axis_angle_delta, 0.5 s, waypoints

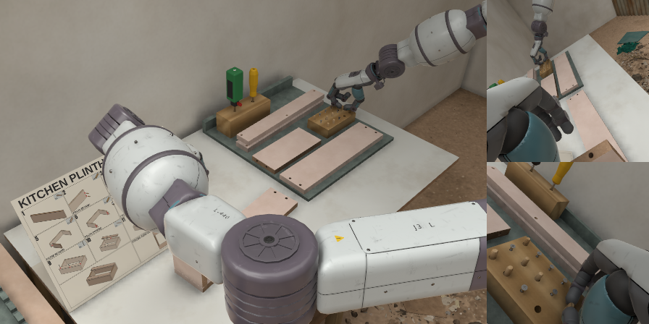R 704 -604 47, 8 -3 -100, 100 6 7, 0, tips 24 45 133, 27 70 135, 9 54 93. L 741 252 294, 1 -1 -100, 16 99 -1, 50, tips 21 -23 153, 30 -93 154, 6 -93 154. Base. Camera 190 902 1078, 40 -66 -63, -85 -52 0

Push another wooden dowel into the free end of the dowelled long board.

right position: -0.1 -0.1 -0.4; rotation: -0.46 0.88 0.16 0.2; thumb: 0.1 0.6 -0.3; index: 0.1 -0.5 -0.3; middle: 0.0 -0.1 -0.8
left position: 0.1 -0.1 0.0; gripper: 5.0; thumb: 0.0 0.0 0.0; index: 0.0 0.1 0.0; middle: 0.0 0.1 0.0
base: 0.0 0.0 0.0
